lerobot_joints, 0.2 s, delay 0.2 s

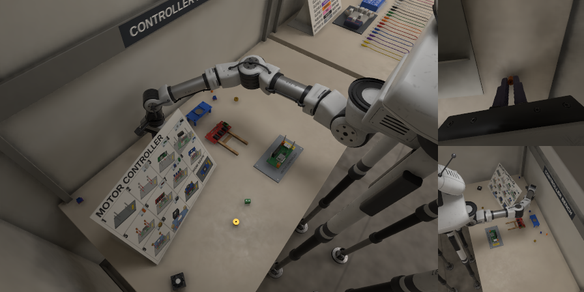R joints 10 87 -105 62 -79 70 -57, 834 258 23, -3 14 -99, 95 30 1, 11. Torso joints 685. Base. Camera 275 593 900, 33 -45 -83, -79 -62 2
{"j1.pos": 9.6, "j2.pos": 86.6, "j3.pos": -105.2, "j4.pos": 61.8, "j5.pos": -79.0, "j6.pos": 70.1, "j7.pos": -57.4, "grip.pos": 10, "t1.pos": 684.6, "forward.pos": 0.0, "left.pos": 0.0, "turn_left.pos": 0.0}

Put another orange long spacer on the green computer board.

{"j1.pos": 10.9, "j2.pos": 91.2, "j3.pos": -102.7, "j4.pos": 64.7, "j5.pos": -76.9, "j6.pos": 74.0, "j7.pos": -56.0, "grip.pos": 0, "t1.pos": 684.7, "forward.pos": -0.1, "left.pos": 0.0, "turn_left.pos": 0.0}
